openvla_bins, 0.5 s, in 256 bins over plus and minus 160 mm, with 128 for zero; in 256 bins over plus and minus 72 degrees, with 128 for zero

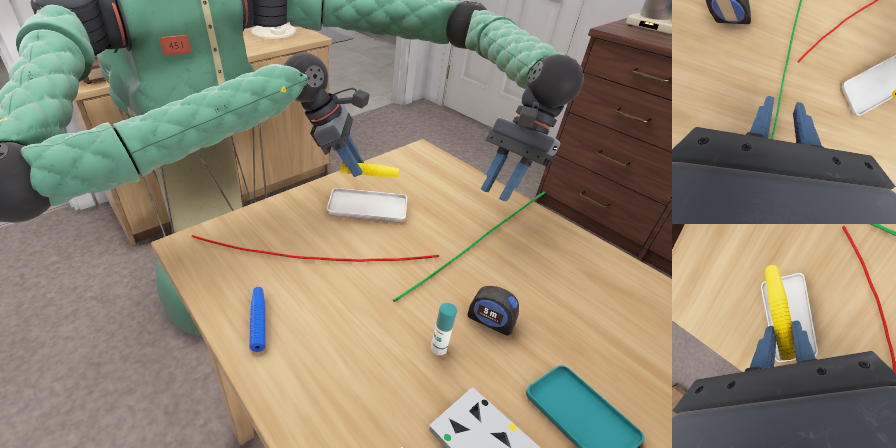R 44 -121 926, 49 72 49, -16 62 -77, 24. L 299 -63 828, -38 88 29, -66 -47 58, 29. Camera 589, 0 -78 -63

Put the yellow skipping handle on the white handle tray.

126 166 153 128 128 128 0 128 128 128 128 128 128 66
